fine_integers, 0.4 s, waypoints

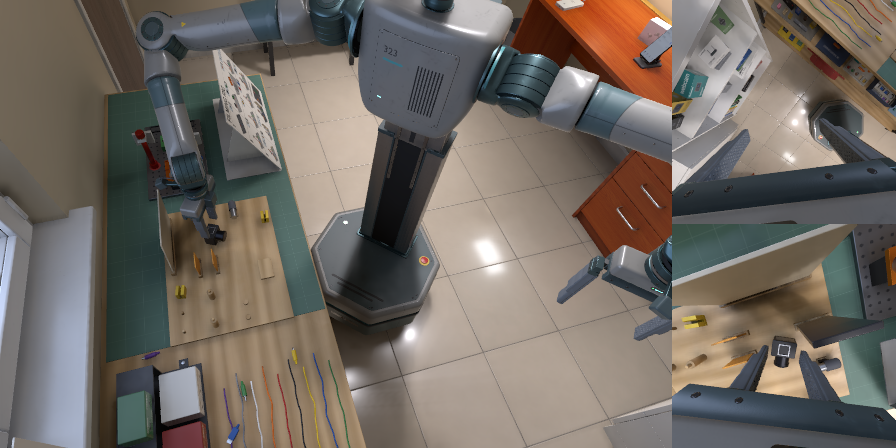R 490 -402 847, 0 0 -100, -95 -32 0, 57. L 433 532 1218, 0 0 -100, 0 -100 0, 128. Base. Camera 930 214 1928, -49 -23 -84, -48 87 5
49030,-40237,84690,25478,-18328,-22,5716,43288,53249,121783,31403,4,-38,12800,0,0,0

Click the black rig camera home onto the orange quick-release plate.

49030,-40237,84290,25332,-18543,42,7016,43245,53193,121824,31408,11,-20,12800,15,11,1
